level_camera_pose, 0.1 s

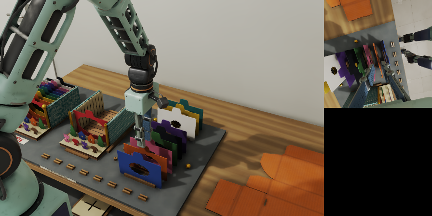R -58 651 790, 0 100 0, -47 0 -88, 26. Base. Camera 1620, 0 56 83, 100 0 0
R486663447500600500453500412026 B500500500

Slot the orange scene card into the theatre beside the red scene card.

R485664447
